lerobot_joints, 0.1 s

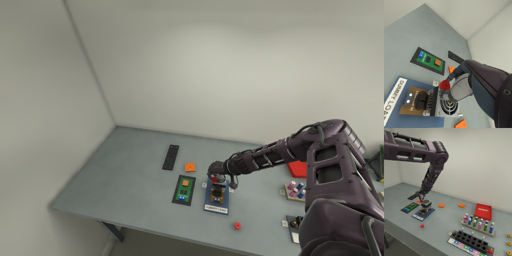R joints 81 61 -135 92 5 -2 77, 448 -287 108, 1 0 -100, 82 57 1, 10, tips 14 23 104, 12 55 105, 6 37 55, -8 35 49, -18 34 44. Torso joints 879. Base. Camera 127 -38 759, 69 -30 -66, -41 -91 0
{"j1.pos": 81.1, "j2.pos": 61.1, "j3.pos": -134.8, "j4.pos": 92.0, "j5.pos": 4.7, "j6.pos": -2.1, "j7.pos": 77.5, "grip.pos": 13, "thumb_x.pos": 13.5, "thumb_y.pos": 23.1, "thumb_z.pos": 104.1, "index_x.pos": 12.5, "index_y.pos": 54.7, "index_z.pos": 105.4, "middle_x.pos": 5.8, "middle_y.pos": 37.3, "middle_z.pos": 54.8, "ring_x.pos": -8.0, "ring_y.pos": 34.7, "ring_z.pos": 49.3, "little_x.pos": -18.3, "little_y.pos": 33.9, "little_z.pos": 44.2, "t1.pos": 879.5, "forward.pos": 0.0, "left.pos": 0.0, "turn_left.pos": 0.0}

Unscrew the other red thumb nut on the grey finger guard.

{"j1.pos": 79.7, "j2.pos": 57.1, "j3.pos": -132.4, "j4.pos": 78.4, "j5.pos": -14.5, "j6.pos": 25.8, "j7.pos": 75.5, "grip.pos": 0, "thumb_x.pos": 12.7, "thumb_y.pos": 29.2, "thumb_z.pos": 102.6, "index_x.pos": 13.7, "index_y.pos": 47.8, "index_z.pos": 103.7, "middle_x.pos": 5.8, "middle_y.pos": 37.3, "middle_z.pos": 54.7, "ring_x.pos": -8.1, "ring_y.pos": 34.8, "ring_z.pos": 49.2, "little_x.pos": -18.2, "little_y.pos": 33.9, "little_z.pos": 44.0, "t1.pos": 879.9, "forward.pos": -0.1, "left.pos": -0.1, "turn_left.pos": 0.0}
